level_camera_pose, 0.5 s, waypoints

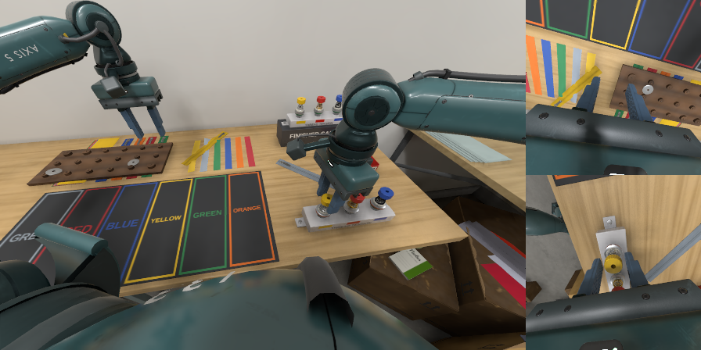R 137 299 227, 1 100 0, -23 0 97, 37. L -289 239 397, 1 100 0, -99 1 -17, 43. Base. Head 15 45. Camera 384, 0 71 71, 100 0 0
R534575307501600500477500597037 L428560349501600500401501483043 B500500500 E500500

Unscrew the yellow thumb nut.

R534575307501600500487500599000 L428560349501600500401501484043
